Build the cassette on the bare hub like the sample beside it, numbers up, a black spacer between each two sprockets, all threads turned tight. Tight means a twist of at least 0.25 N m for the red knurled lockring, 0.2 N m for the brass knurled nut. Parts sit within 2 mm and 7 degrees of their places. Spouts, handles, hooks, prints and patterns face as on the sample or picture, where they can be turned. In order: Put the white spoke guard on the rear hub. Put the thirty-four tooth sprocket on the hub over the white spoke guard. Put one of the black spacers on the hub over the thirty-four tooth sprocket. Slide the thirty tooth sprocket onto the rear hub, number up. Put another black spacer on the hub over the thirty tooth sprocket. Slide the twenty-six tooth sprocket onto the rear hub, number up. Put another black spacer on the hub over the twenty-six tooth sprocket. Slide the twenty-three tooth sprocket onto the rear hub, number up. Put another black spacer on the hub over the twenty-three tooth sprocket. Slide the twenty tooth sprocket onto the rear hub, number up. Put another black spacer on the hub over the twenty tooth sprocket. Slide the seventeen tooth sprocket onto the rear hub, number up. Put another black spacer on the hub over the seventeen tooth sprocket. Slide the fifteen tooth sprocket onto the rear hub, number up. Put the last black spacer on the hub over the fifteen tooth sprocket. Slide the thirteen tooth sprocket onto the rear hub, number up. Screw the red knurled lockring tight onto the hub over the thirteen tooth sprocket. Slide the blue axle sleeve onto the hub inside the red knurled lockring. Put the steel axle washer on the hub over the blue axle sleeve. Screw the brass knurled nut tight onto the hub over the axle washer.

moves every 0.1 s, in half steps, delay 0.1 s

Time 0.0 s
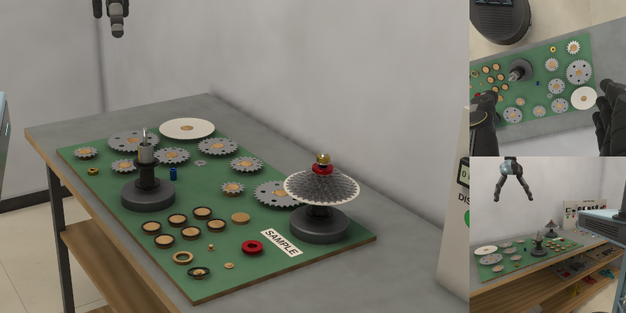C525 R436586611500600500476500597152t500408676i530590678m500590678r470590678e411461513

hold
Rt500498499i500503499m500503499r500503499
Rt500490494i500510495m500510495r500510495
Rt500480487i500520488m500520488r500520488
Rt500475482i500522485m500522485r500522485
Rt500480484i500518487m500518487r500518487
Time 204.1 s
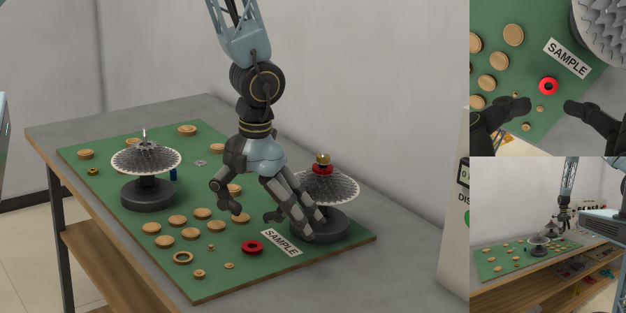C525 R512663527499600500590501457045t500465658i530624657m500533660r470624657e465489510

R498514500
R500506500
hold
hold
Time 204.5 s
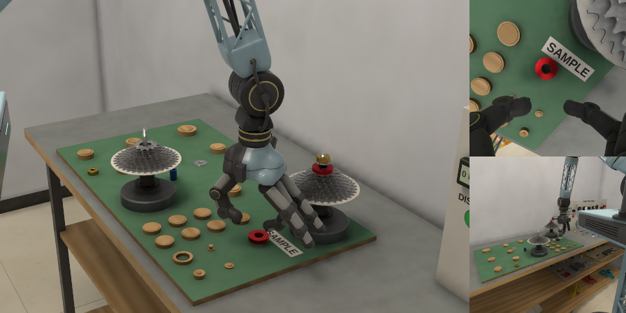C525 R512666527500600500590500457045t500465658i530624657m500533660r470624657e468492512

hold
hold
R500488500
R500474500
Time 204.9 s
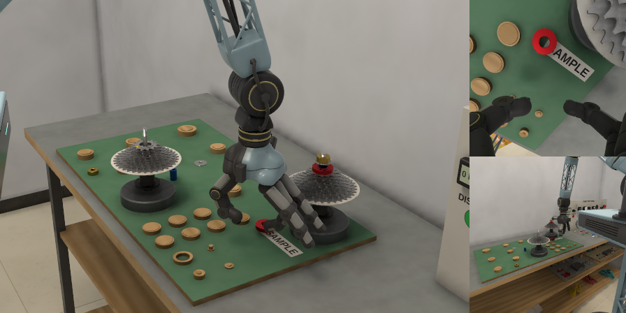C525 R512666527500600500590500457045t500465658i530624657m500533660r470624657e467491511

R500450502500496500500
R501432504500488500500
R504410507500472500500
R505402513500454500500
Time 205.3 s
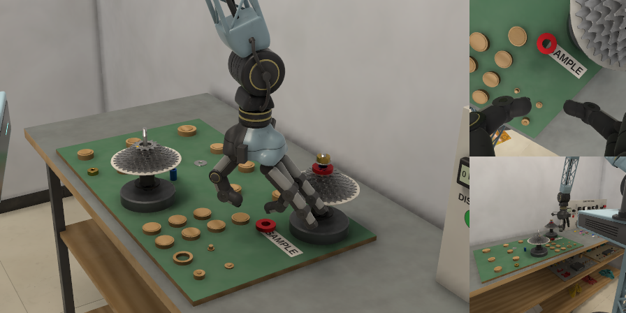C525 R512652528501600500594500466045t500465658i530624657m500533660r470624657e459482508

R508408521500432502500
R511424524500416502500
R513448526500408502500
R512468528500404500500
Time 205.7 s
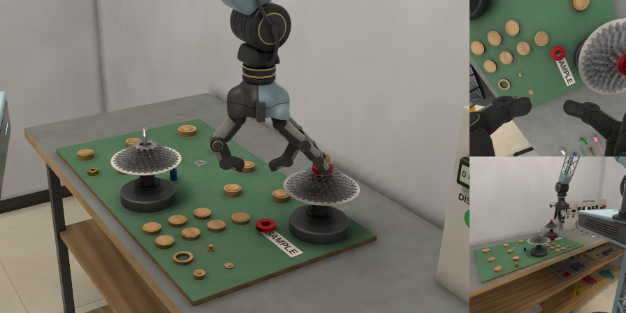C525 R514637532500600501599500514045t500465658i530624657m500533660r470624657e453475500

R510492529500402500500
R512510528500402500500
R512528528500402502500
R512544528500402500500
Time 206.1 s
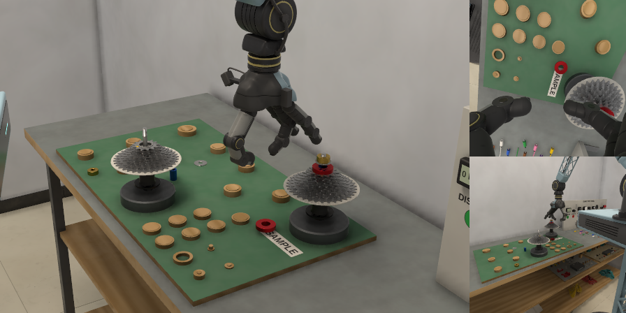C525 R516636538500600500566500576045t500465658i530624657m500533660r470624657e457476494

R509562527502406500500
R507576525502412500500
R508584521502428500500
R506586517502446500500
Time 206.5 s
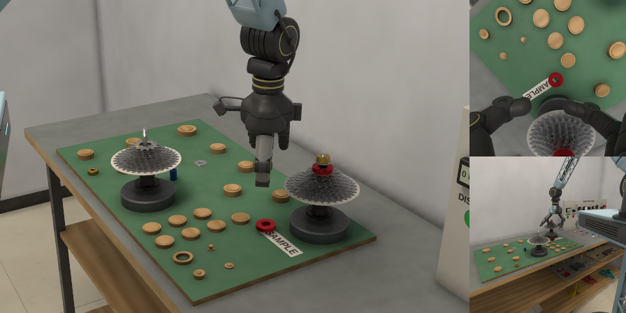C525 R518649543500600500504500600045t500465658i530624657m500533660r470624657e470486493

R502574510502468500500
R501558504500484498500
R500538500
R498524500
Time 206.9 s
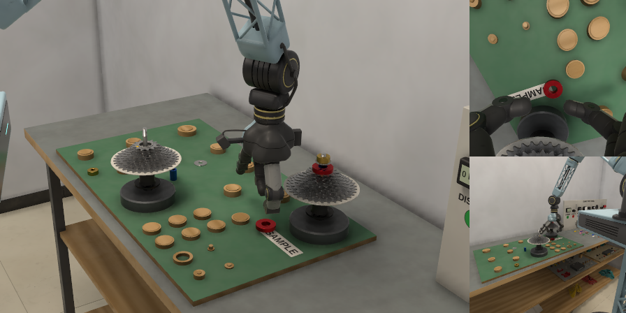C525 R519664545500600500483500598045t500465658i530624657m500533660r470624657e479497496

R500510498
hold
hold
R501512504500498500500
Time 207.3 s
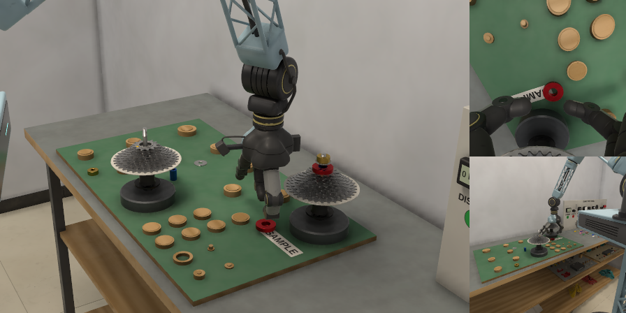C525 R519666545500600500483500599045t500465658i530624657m500533660r470624657e480499498

R502526510500494502500
R502538512500492502500
R502542512502492500500
R502540508
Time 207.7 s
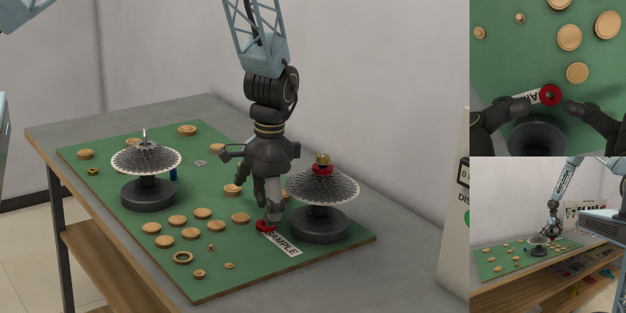C525 R519673548499600500478500598045t500465658i530624657m500533660r470624657e484505500

R501534506500496500500
R500522502
R500512500
hold
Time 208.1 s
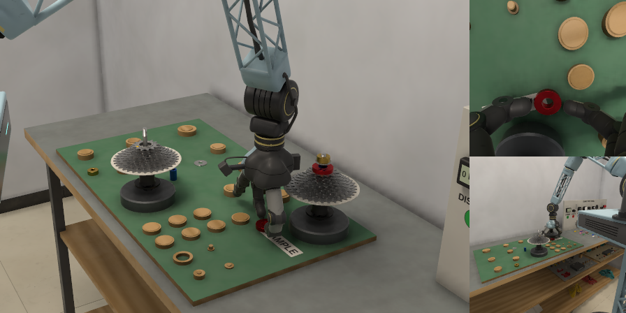C525 R519678548499600500476500597045t500465658i530624657m500533660r470624657e486509502

R500502500
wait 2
Rm500498500
Rt500503500m500495500
Rt500507500m500492500
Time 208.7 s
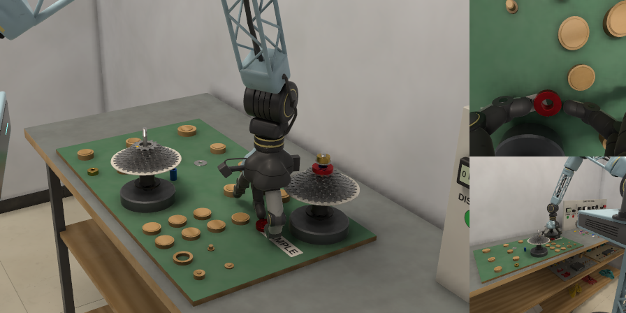C525 R519679548499600500477500597045t500465658i530624657m500532660r470624657e486509502

Rt500510500m500490500
Rt500511500m500495500
Rt500499500m500499500
Rt500499498i500499501m500495497r500499501
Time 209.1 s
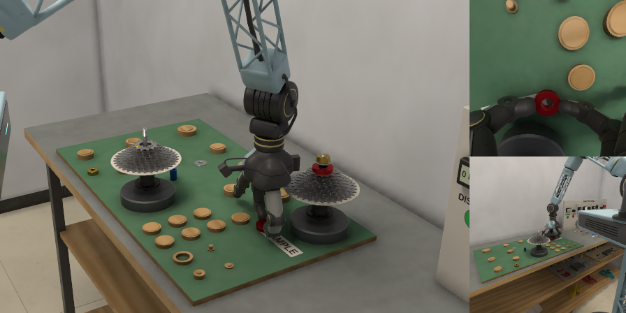C525 R519678548499600500477500597032t500472659i530624657m500527661r470624657e486509502

Rt500499498i500496503m500493496r500497503
Rt500501499i500494505r500495504
Rt500503499i500494505m500495499r500494505
Ri500492506r500493505
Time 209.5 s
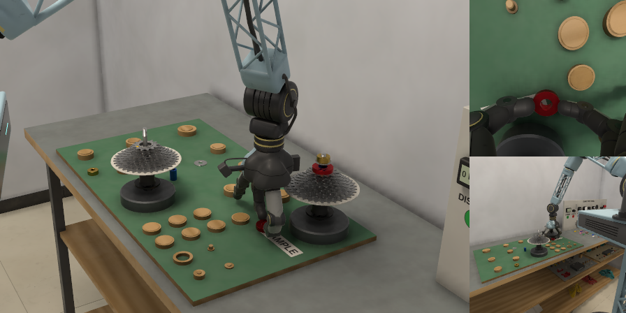C525 R519679548499600500477500597031t500469658i530620661m500524659r470622659e486509502

Rr500494504
Ri500495504r500495504
R500500500i500495503r500497503
R500496500i500497502r500497503
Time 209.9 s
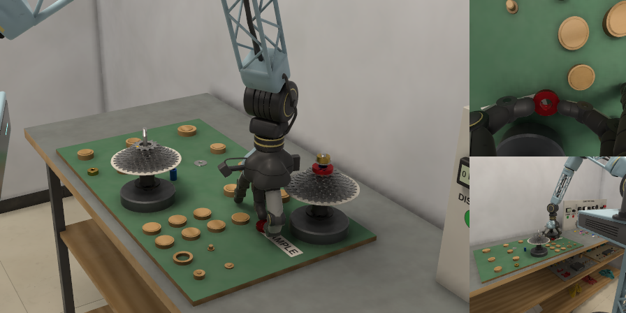C525 R519678548499600500477500597031t500469658i530613666m500524659r470614664e486509502

R498490500r500494504
R496480501500494500500t500505499i500498501m500495499
R491470504500486500500t500505498i500496502m500494498r500494504
R476446511502468500500t500506498i500495503m500492497r500493504
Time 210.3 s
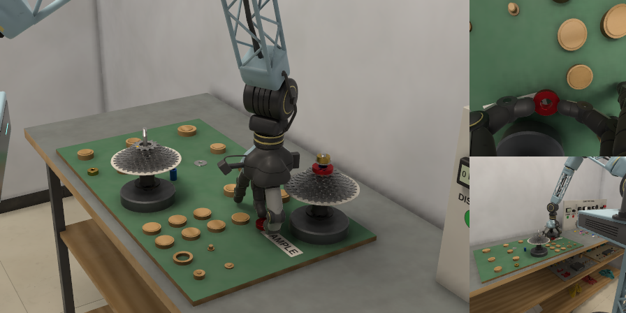C525 R519676548499600500475500597031t500470658i530610669m500524660r470609669e485508501

R461420520502446500500i500493504m500491496r500492504
R444400528500424500500i500492504r500493504
R433390532500408500500i500493504r500494503
R426386537500400500500i500494503r500495503
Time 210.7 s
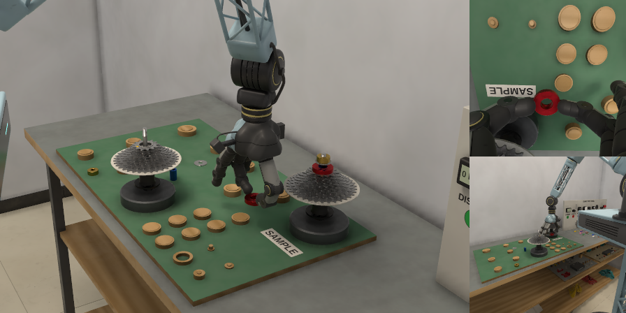C525 R512661552500600500442500582030t500470658i530602673m500524661r470601673e479497495

R424388538500396500500
R422402538500394502500
R424420538500394502500e485478454
R424446536500396502500
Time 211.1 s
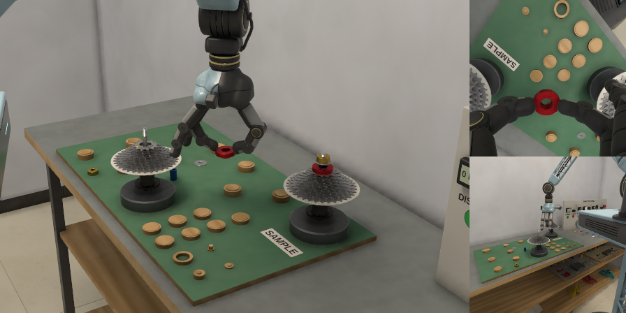C525 R494637561501600500401501511030t500470658i530596676m500524661r470596676e470484483

R424470538500396502500
R422490538500394502500
R422498538500394502500i500498501r500499500
R422500536500396500500
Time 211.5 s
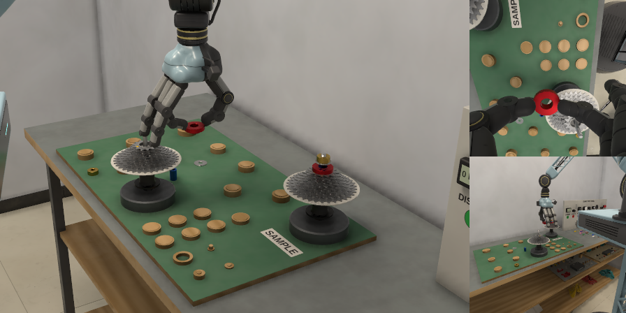C525 R480631568500600500415500447030t500470658i530596676m500524661r470596676e471485481

R424498538502398500500
R426500535502402502500
R433500532500410502500
R448500525500426500500
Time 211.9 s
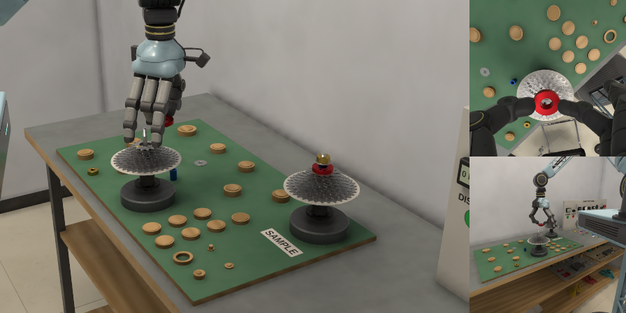C525 R462631576500600500482500402030t500470658i530595677m500524661r470595676e478493486

R459502520502446500500e519526514
R476506511502470502500
R490512502500488502500
R498510500
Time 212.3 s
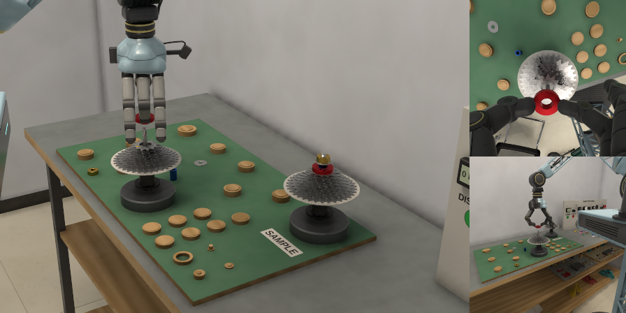C525 R455632580501600500515500401030t500470658i530594677m500524661r470595676e480497488

R498508500500500500500
hold
hold
hold
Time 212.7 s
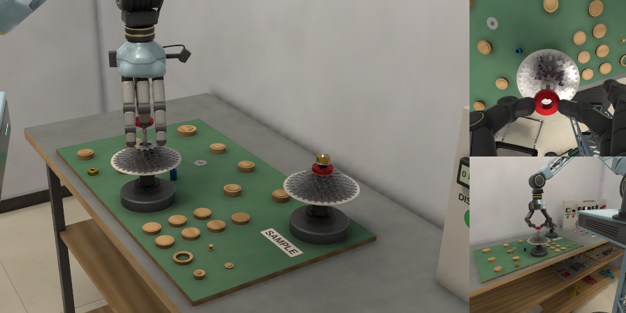C525 R455633580500600500517500401030t500470658i530594677m500524661r470595676e481498489

R502502498
R501506496
R502510498
R500512500
R500512500
